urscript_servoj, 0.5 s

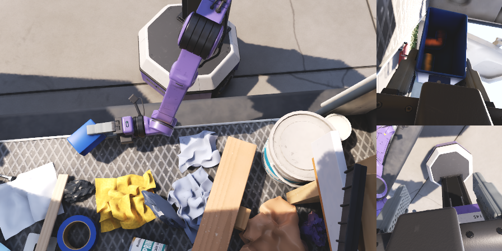R joints 144 1 72 65 101 126 -164, 421 51 639, 0 0 -100, 0 -100 0, 94. L joints 78 15 14 57 -88 84 85, 653 170 148, 75 -67 1, 6 7 100, 60. Torso joints 661. Camera 702 577 1130, -24 -20 -95, -64 76 1
servoj([2.5129, 0.0196, 1.2617, 1.1401, 1.7542, 2.1961, -2.8552]) # right
rq_move(0) # right
servoj([1.3576, 0.2614, 0.2376, 0.9868, -1.5345, 1.4728, 1.4854]) # left
rq_move(92) # left
set_torso([0.661])

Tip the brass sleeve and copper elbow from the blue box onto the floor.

servoj([2.5133, 0.0206, 1.2623, 1.1419, 1.7544, 2.1954, -2.8540]) # right
servoj([1.3603, 0.2732, 0.2492, 1.0006, -1.5431, 1.5209, 1.5508]) # left
rq_move(105) # left
